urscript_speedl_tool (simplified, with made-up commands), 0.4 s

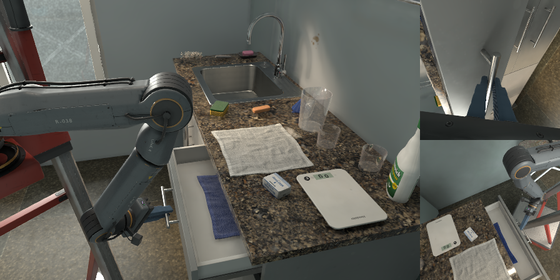R -148 793 766, 58 49 65, -55 83 -13, 12. Camera 1596, 0 55 84, 100 0 0

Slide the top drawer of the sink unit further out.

speedl(in_tool([-0.070, 0.097, -0.122, 0.00, 0.00, 0.01]), a=5)
rq_move(255)
